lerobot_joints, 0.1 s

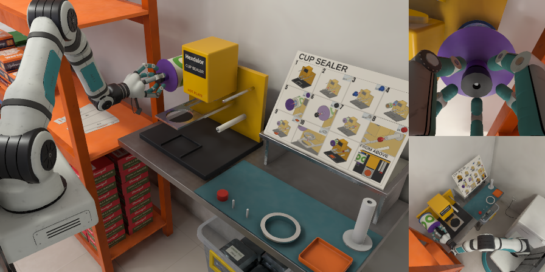R joints -51 47 104 47 -69 -71, 637 438 1051, 99 14 1, -11 76 64, 57, tips 0 -36 146, 35 -11 146, 22 30 147, -22 30 146, -35 -11 146. Torso joints 704. Base. Camera 6 -747 1619, 50 68 -53, 81 -59 0
{"j1.pos": -50.8, "j2.pos": 46.9, "j3.pos": 103.6, "j4.pos": 46.8, "j5.pos": -69.3, "j6.pos": -70.9, "grip.pos": 36, "thumb_x.pos": 0.0, "thumb_y.pos": -36.4, "thumb_z.pos": 146.5, "index_x.pos": 34.8, "index_y.pos": -11.4, "index_z.pos": 146.4, "middle_x.pos": 21.7, "middle_y.pos": 29.5, "middle_z.pos": 146.5, "ring_x.pos": -21.8, "ring_y.pos": 29.8, "ring_z.pos": 146.2, "little_x.pos": -35.0, "little_y.pos": -11.4, "little_z.pos": 146.2, "t1.pos": 704.2, "forward.pos": 0.0, "left.pos": 0.0, "turn_left.pos": 0.0}

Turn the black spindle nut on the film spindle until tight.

{"j1.pos": -50.9, "j2.pos": 47.2, "j3.pos": 103.2, "j4.pos": 47.1, "j5.pos": -69.5, "j6.pos": -96.1, "grip.pos": 37, "thumb_x.pos": 0.0, "thumb_y.pos": -36.5, "thumb_z.pos": 146.4, "index_x.pos": 35.7, "index_y.pos": -11.3, "index_z.pos": 146.4, "middle_x.pos": 22.1, "middle_y.pos": 29.8, "middle_z.pos": 146.5, "ring_x.pos": -22.0, "ring_y.pos": 29.9, "ring_z.pos": 146.1, "little_x.pos": -34.6, "little_y.pos": -11.2, "little_z.pos": 146.2, "t1.pos": 704.2, "forward.pos": 0.1, "left.pos": 0.0, "turn_left.pos": 0.0}
